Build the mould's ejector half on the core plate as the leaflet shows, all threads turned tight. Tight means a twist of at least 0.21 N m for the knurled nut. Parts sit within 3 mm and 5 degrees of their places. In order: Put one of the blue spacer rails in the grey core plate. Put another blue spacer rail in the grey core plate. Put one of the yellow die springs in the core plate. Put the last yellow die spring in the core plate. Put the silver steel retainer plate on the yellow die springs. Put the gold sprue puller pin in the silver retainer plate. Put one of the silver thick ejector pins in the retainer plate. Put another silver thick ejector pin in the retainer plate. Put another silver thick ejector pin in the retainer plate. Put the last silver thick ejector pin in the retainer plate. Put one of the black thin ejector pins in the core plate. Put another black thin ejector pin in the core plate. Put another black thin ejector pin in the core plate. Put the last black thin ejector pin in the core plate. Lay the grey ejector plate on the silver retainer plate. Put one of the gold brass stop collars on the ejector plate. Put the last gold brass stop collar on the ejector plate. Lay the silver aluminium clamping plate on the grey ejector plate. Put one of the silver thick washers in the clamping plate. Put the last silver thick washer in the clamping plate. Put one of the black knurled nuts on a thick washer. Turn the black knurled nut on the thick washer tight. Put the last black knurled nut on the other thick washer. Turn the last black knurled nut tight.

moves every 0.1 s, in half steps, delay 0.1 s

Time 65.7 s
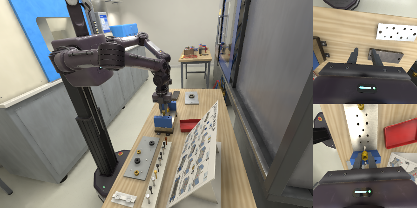C529 R500620445500600500597500475017e455520395 L511632539500600500524500597040e468523585

R497504498
R498502499
hold
hold
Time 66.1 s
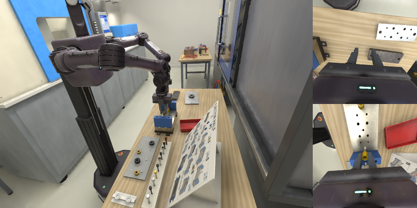C529 R500622445500600500597500475017e456520395 L511632539500600500524500597040e468523585

hold
R497510498
R497524498
R498540499
R498550499
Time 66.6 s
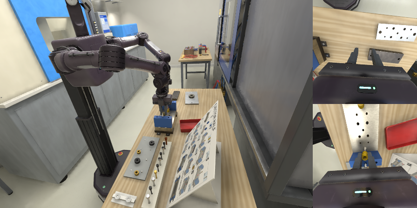C529 R500624445500600500597500475017e456522395 L511632539500600500524500597040e468523585

R497550498
R498544499e509524517
R498530499e506514515
R498514499
